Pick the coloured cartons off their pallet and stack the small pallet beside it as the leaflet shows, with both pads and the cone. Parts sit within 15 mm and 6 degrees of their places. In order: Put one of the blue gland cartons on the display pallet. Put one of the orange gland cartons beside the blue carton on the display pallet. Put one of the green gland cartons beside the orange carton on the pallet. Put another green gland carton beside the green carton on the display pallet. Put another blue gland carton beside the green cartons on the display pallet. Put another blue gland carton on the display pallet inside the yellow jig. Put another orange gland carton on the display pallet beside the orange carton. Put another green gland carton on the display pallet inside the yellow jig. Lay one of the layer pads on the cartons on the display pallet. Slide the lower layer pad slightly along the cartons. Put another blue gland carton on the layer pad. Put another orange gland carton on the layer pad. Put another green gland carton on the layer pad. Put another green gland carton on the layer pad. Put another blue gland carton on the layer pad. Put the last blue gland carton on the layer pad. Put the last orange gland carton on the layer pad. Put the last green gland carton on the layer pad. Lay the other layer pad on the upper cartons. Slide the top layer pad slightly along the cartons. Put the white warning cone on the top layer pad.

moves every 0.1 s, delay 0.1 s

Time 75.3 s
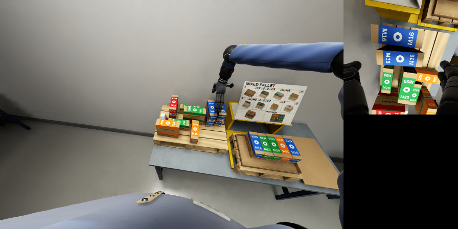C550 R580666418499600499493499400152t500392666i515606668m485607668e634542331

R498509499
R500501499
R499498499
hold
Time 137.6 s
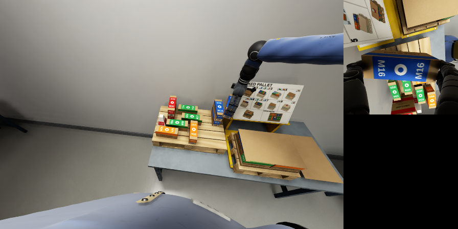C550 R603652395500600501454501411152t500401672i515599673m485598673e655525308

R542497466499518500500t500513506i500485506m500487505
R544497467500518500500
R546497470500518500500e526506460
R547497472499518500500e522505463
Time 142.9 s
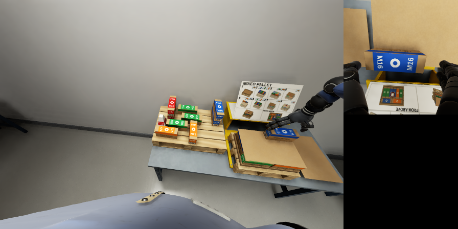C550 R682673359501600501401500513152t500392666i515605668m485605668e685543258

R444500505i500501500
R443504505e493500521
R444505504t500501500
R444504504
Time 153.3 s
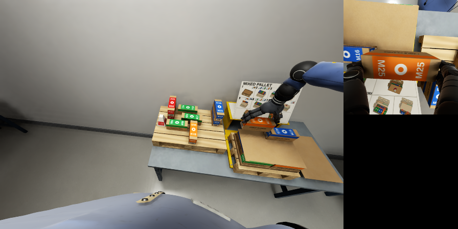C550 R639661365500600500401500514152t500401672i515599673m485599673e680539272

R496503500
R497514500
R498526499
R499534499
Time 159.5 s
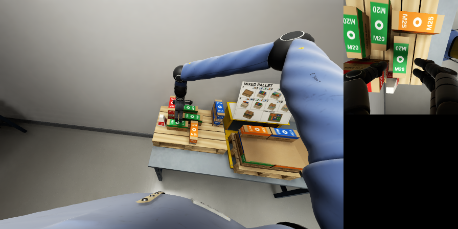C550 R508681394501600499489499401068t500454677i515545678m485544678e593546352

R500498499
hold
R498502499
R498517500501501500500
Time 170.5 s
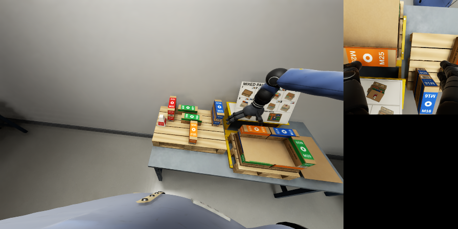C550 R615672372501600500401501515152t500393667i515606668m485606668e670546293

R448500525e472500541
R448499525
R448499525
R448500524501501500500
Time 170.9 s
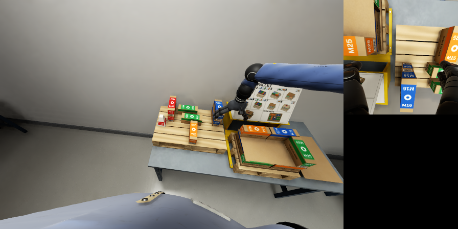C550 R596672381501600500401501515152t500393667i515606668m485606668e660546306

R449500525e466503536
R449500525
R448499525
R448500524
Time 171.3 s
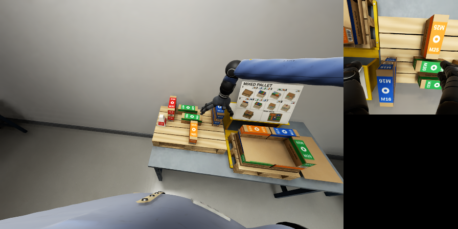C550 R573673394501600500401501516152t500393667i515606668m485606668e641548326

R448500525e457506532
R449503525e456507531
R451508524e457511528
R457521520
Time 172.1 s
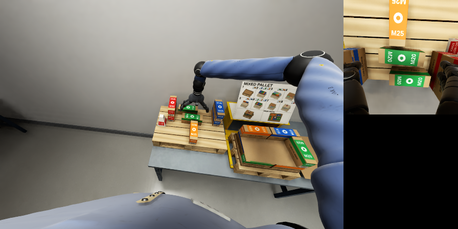C550 R540688411501600500401501515152t500393667i515606668m485606668e613560344

R500506498
hold
R499498499500501500500
hold
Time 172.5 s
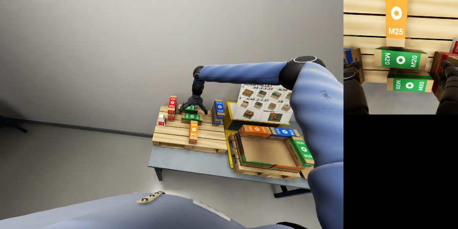C550 R540691411501600500401501515152t500393667i515606668m485606668e612562344

R498499499500500500500
R499501499e498501501
R499511499500501500500e496506501
R499522499500502501500
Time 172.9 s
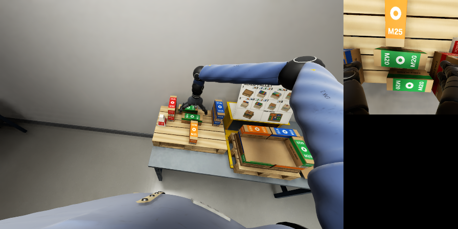C550 R540692411501600500401501516152t500393667i515606668m485606668e612562344

R499528499500502501500
R500527499
R499523499
R499519499
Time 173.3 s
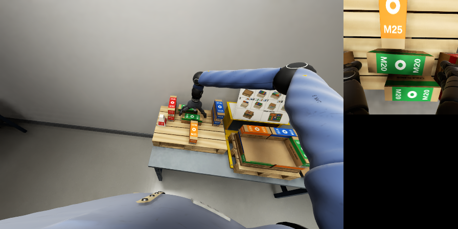C550 R540704411499600500402500518152t500393667i515606668m485606668e610570344

R499510499
hold
R498499499
hold
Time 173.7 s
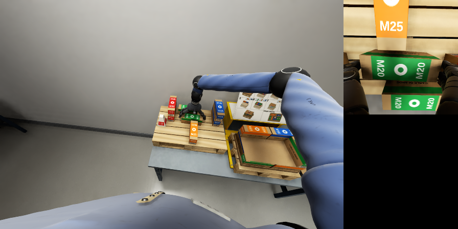C550 R540708411500600500402500518152t500393667i515606668m485606668e610572344

R499499499
hold
hold
hold
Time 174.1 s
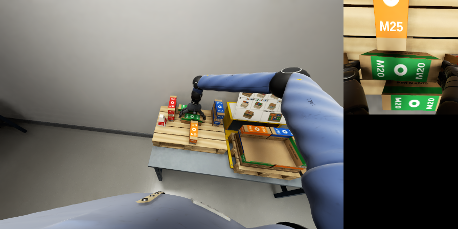C550 R540708411500600500402500518152t500393667i515606668m485606668e610572344

hold
Rt500504503i500493504m500495503
hold
Rt500504503i500494504m500495503
Rt500504503i500501500m500497503
Rt500499499m500497502
Rt500501501i500498501m500501500
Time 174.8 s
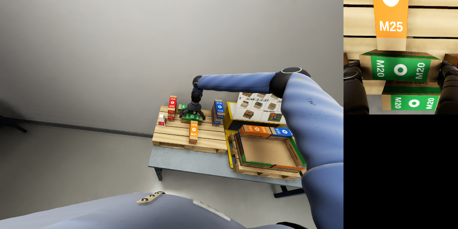C550 R540708411499600500402499518152t500396669i515603671m485602672e610572344

Rt500507503i500492503m500496501
Rt500514507i500488506m500491504
Rt500519508i500486506m500487505
Rm500488505
R499491499t500515507i500487506
R499475499e503485501
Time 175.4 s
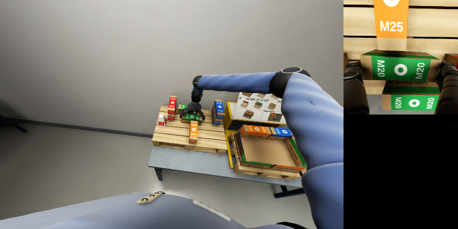C550 R540707411500600500402500518152t500401672i515599673m485598672e610572344

R499458500e505474501
R499445500t500514506e507469500
R501441498e509469499
R503441497e510468497
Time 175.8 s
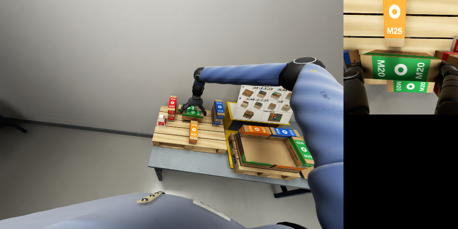C550 R540690411500600501402499518152t500401672i515599673m485599672e613562344

R508443494
R517446490499499500500e514451491
R526457482499494499500e521455486
R534464478500487499500e530466479
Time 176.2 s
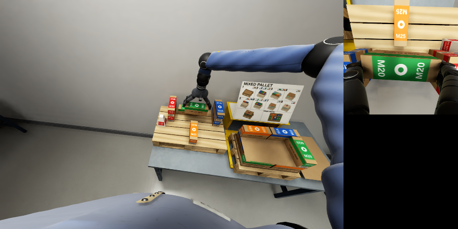C550 R547666406500600501401500515152t500401672i515599673m485599672e623540338

R540477474499483500500e536481475
R545488472499483500500e538488472
R547493471499483500500e538490470
R548498470499484500500e538494468
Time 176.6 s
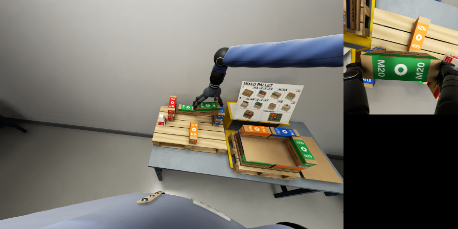C550 R565660395500600501401500490152t500401672i515599673m485599672e639533326

R548498470499485500500e538496466
R547499469499485499500e536496465
R547499469500485499500e534498464
R547499470500485499500e534500462
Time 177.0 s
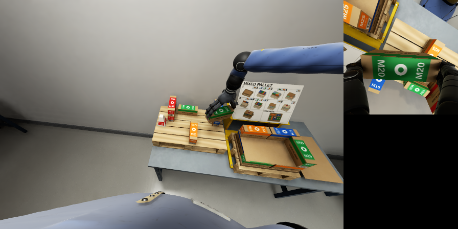C550 R586660383500600501405500468152t500401672i515599673m485599672e655531311

R548499470499485500500e535506459
R548499470499485500500
R548500470500485499500t500513505i500487505m500489505
R547499470500485499500
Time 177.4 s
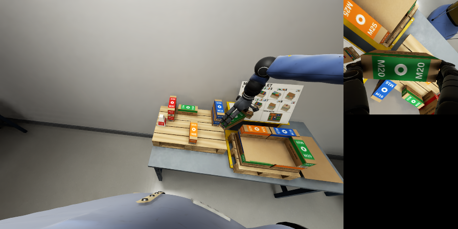C550 R606661370499600501415500447152t500401672i515599673m485598672e668533292

R547499469500485499500e525502456
R546498469499485500500e523501456
R547498470499485500500e521503456
R548499470500485499500e520505454
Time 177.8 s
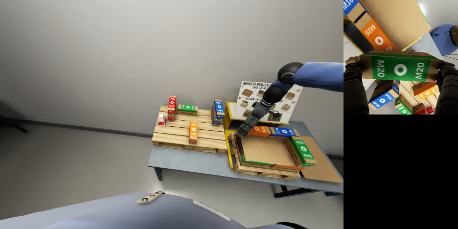C550 R627661358499600500430499429152t500401671i515598673m485598673e679533273

R548500469500485499500e518507454
R548499469500485499500e516507454
R547499470500485499500e514508455
R547498470500485499500e512508455
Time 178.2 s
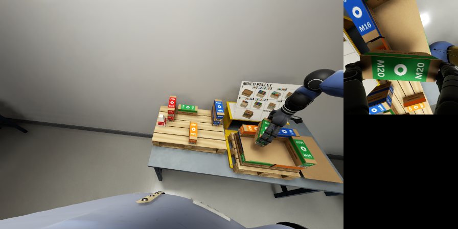C550 R647662345499600500448500415152t500401671i515598673m485598673e686536252

R547498470500485499500
R547498470500485499500
R547499469499485499500
R547499470499485499500
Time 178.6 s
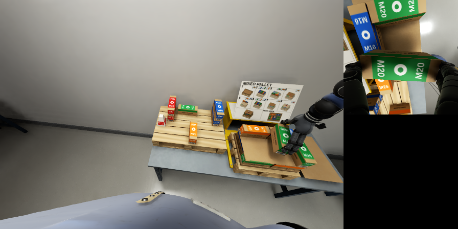C550 R665662334499600501466500406152t500401671i515598673m485598673e689539237

R545499471500486499500e503509465
R542499473500487499500
R530498480500491499500
R513498490500496499500
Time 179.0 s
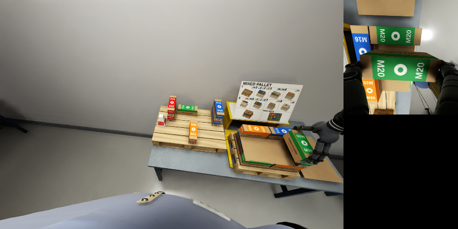C550 R685662322499600500487500401152t500401671i515598673m485598673e690545219

hold
R498497501
hold
hold
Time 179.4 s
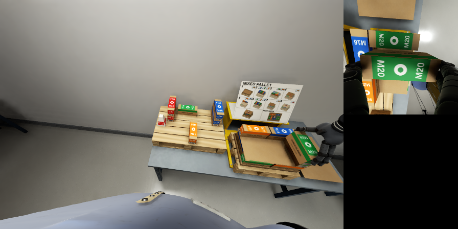C550 R686662322500600500487500401152t500401671i515598673m485598673e691545218

hold
R498497499
hold
hold
hold
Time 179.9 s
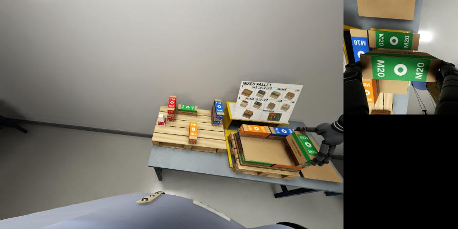C550 R685662322500600500487500401152t500401671i515598673m485598673e690545218

R497499497
R495502495499500500500
R496512496e501507503
R497523498
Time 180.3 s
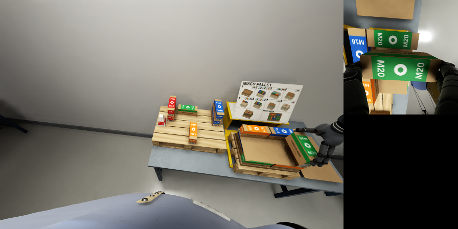C550 R685665321500600500487500401152t500401671i515598673m485598673e691546219

R499532498
R499534500
R499530499
R499523498
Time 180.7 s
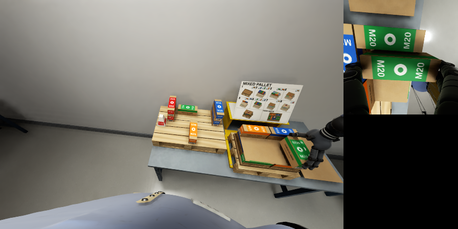C550 R684678321500600499487499401152t500401671i515598673m485598673e691548222

R501517498
R502514498
R501508498
hold
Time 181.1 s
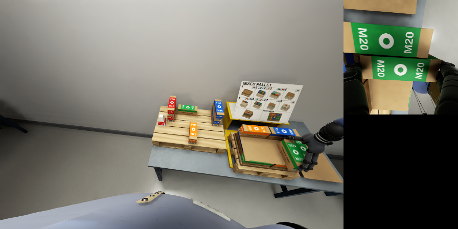C550 R686686321500600499487499401152t500401671i515598673m485598673e691550225

R499499499
hold
R499500499t500511505i500490504m500491504
R499499499t500505503i500496502m500496502
R499498499501500499500t500499500i500501500m500501500
R499495498505500499500t500498499i500502499m500502499
R499492498511500499500t500498498i500502498m500502498
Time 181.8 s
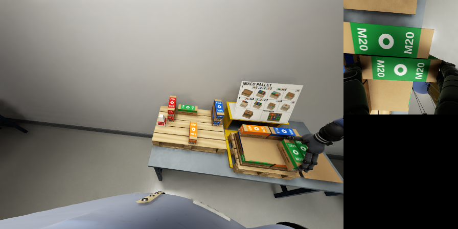C550 R686686321500600500487500401152t500398670i515600672m485600672e691550223

R499491500512500498500
R499492504510500498500
R500494512506500499500i500503498m500502498
R501497517m500502499
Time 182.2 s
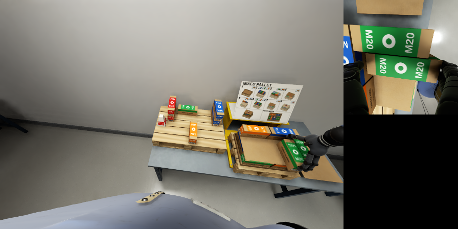C550 R686683323502599514487514402152t500397669i515602670m485601670e691553213

R500498518t500499500i500503499m500502499
R500498513i500502499
R499496506m500501500
R499493500
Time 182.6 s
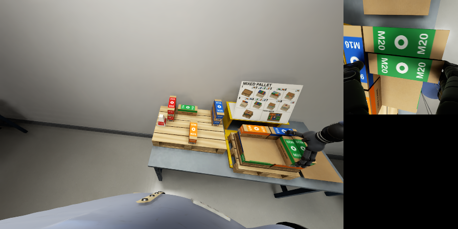C550 R687683328502599515488515402152t500396669i515606668m485604669e691552217

R499482498i500499501
R498469499t500499499i500499500
R494457504t500498499i500501500
R489451508t500497498m500501499
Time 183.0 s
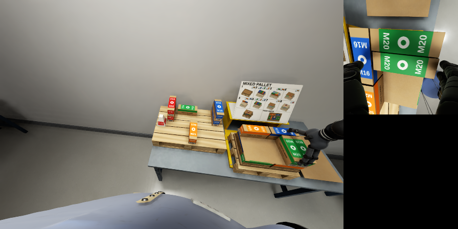C550 R687676329502599515487516402152t500396669i515605669m485605669e691551215

R482451516
R476456522498500500500t500498499
R469465530
R464475535497499501500m500501500
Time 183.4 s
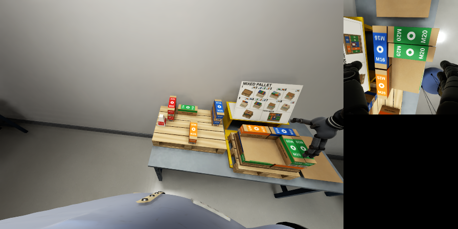C550 R681657335503599515487515402152t500393667i515606668m485606668e691548218

R461485537497499501500
R460490538497499500500
R459494538
R459494538498500500500
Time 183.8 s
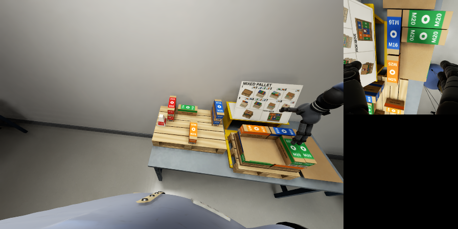C550 R663650352502599511489511401152t500392667i515606668m485607668e688541244

R459495537498500501500
R459495538
R459495538499499500500e482491551
R459495538498499500500e478483553
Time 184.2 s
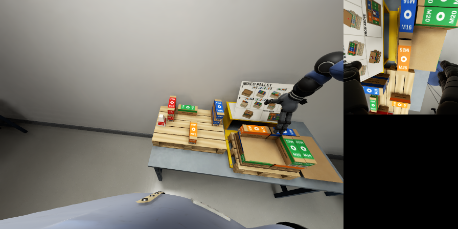C550 R649649367501600508488509401152t500393667i515606668m485607668e684538261

R459494538e475481552
R459494538499500500500e473487551
R459494537499499500500e472494549
R460495538499499501500e472498546
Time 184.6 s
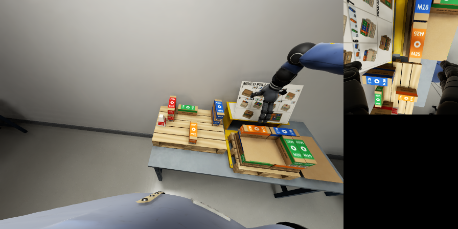C550 R633647383501600506489506401152t500393667i515606668m485607668e673531283

R460496537499500501500e469498546
R460496538498500500500e463487547
R459498537e460489547
R459499538499499500500e460495544
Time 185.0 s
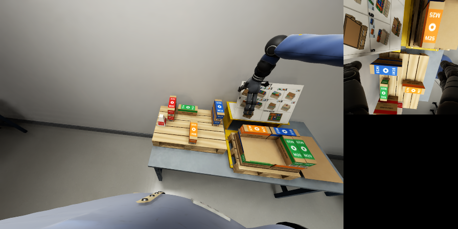C550 R616646399500600502490502401152t500393667i515606668m485607668e659527304

R462511535498499500500
R465521533
R472535525
R481543517501500500500
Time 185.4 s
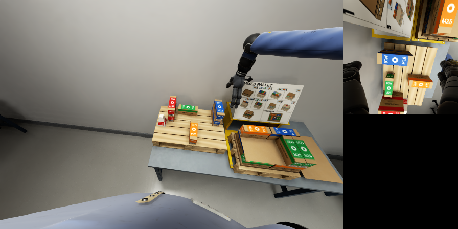C550 R600653416500600499490499400152t500393667i515606668m485607668e640531325

R489543509
R494535503
R498520499501500500500
R499507498
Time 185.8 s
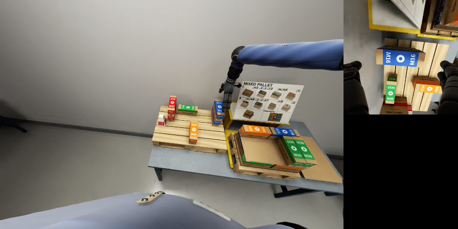C550 R596670420500600499490499400152t500393667i515606668m485607668e636541329

hold
hold
R499511499501501500500
R500524499501502501500e498516503
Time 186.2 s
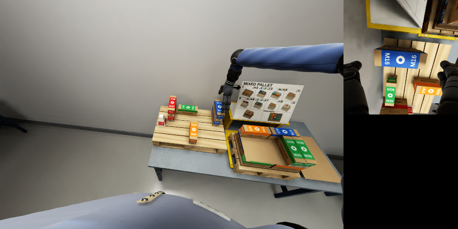C550 R596670420500600499491500400152t500393667i515606668m485607668e636541329

R500530499
R499527500501501500500
R498524498
R499518498
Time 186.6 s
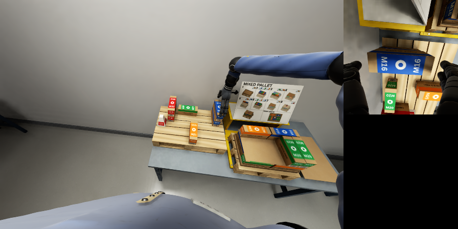C550 R596683420499600500488500401152t500393667i515606668m485607668e635548330

R499510498
hold
hold
hold
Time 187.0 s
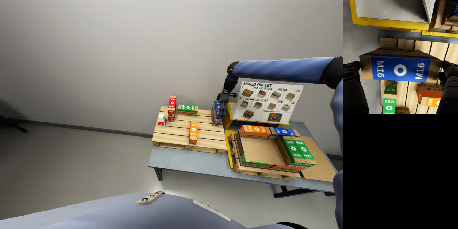C550 R596688420500600501488501401152t500393667i515606668m485607668e635551330

Rt500505504i500493504m500494504
hold
Rt500506504i500494504m500494504
Rt500502501i500496503m500495503
Rt500505503i500499501m500498501
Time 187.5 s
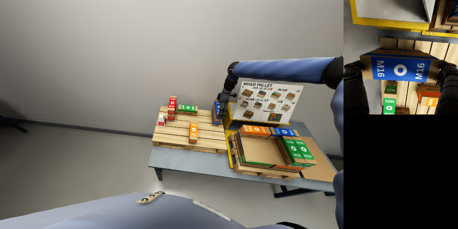C550 R596688420500600501488501401152t500396670i515601672m485601672e635551330

Rt500511506i500494503m500493503
Rt500518508i500488504m500489504
Rt500520508i500486505m500487505
R499491499t500519508i500486506m500487506
R499475499m500487506
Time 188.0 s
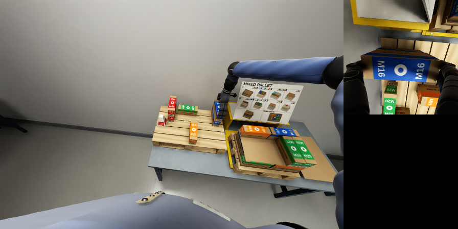C550 R596688420500600501488501401152t500401672i515599672m485599672e635551330

R498458500
R498446499
R498443498e500469497
R499442499
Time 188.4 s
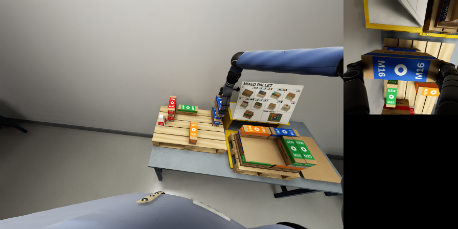C550 R596667420500600501488501401152t500401672i515599673m485599673e638539327

R499442499
R500441499
R504445493
R511451484e509473486
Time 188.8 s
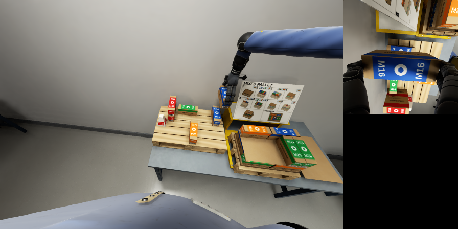C550 R597644419500600501488501401152t500401672i515599673m485599673e641526323

R520465472e515469478
R527482462e523477471
R532498457e530495468
R533505456e533503465
